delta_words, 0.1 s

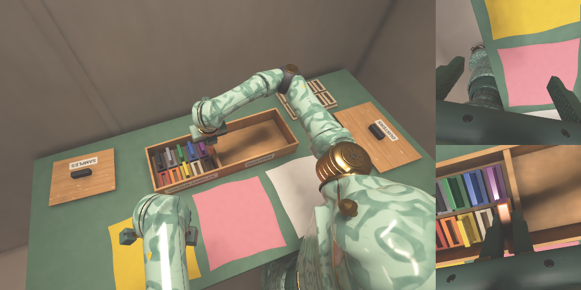R -62 723 485, -7 97 24, 94 -1 33, 12. L -108 614 120, 0 100 0, 9 0 100, 110. Base. Camera 870, -3 84 54, 100 4 0

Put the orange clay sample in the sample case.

R left 48 up 1 near 27 tipleft 1 close 3 L right 0 B500500500
